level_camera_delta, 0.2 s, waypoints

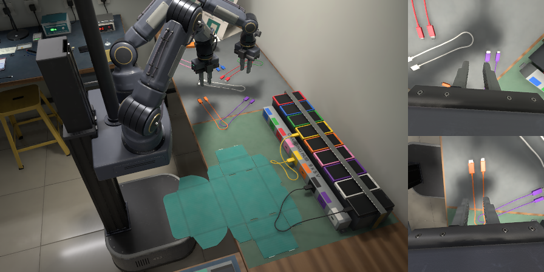R -6 856 1187, 0 100 0, 89 0 46, 26. L 180 856 1287, 0 100 -1, 74 0 -68, 26. Base. Camera 998, -1 71 70, 100 2 0

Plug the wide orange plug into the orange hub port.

R501500498500500500500 L501500498500500500500 B486535501
